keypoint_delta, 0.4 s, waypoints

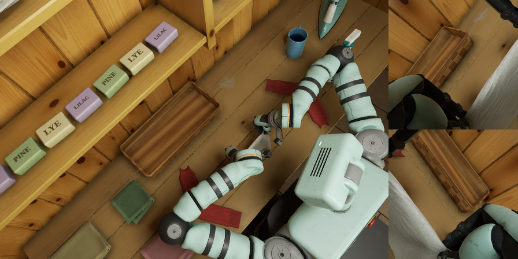R 130 1060 439, 11 99 -8, -82 14 55, 0, tips 12 29 104, 17 41 105, 3 42 105. L 25 1060 326, 8 99 -11, 62 -14 -78, 0, tips 13 -29 105, 20 -40 105, 3 -42 105. Base. Camera 2059, -11 91 39, 99 12 0

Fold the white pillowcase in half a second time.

R501498500497500501505499496t501512496i499493497m500497498 L500498500499499503504499496t501485495i497508496m500503498 B500500500
